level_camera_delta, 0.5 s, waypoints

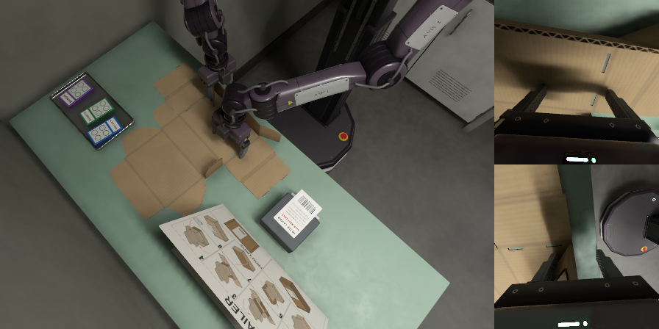R -80 880 579, 0 100 -9, 77 6 64, 70. L -47 886 393, -13 98 -13, 70 0 -71, 109. Base. Camera 902, 1 94 34, 100 -1 0

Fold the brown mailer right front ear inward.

R534500503502499497499 L504519503499502497501 B500500500
